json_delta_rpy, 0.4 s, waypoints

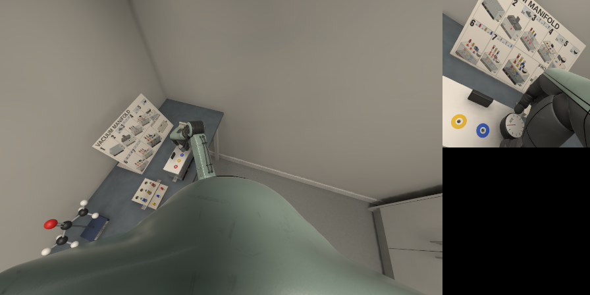R 539 282 1001, 2 2 -100, 42 91 3, 31, tips 19 21 149, 19 91 150, 8 52 90, -13 49 80. Base. Camera 97 6 1749, 52 5 -85, 9 -100 0

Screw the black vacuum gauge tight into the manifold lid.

{"arm": {"position": {"x": -0.4, "y": 0.8, "z": -0.4}, "rotation": {"roll": 0.0, "pitch": 0.5, "yaw": 39.0}, "thumb": {"thumb_x": 0.2, "thumb_y": 0.2, "thumb_z": 0.0}, "index": {"index_x": -0.1, "index_y": 0.0, "index_z": 0.0}, "middle": {"middle_x": 0.0, "middle_y": 0.5, "middle_z": -0.4}, "ring": {"ring_x": 0.0, "ring_y": 0.0, "ring_z": 0.1}}, "base": {"forward": -0.1, "left": 0.0, "turn_left": 0.0}}
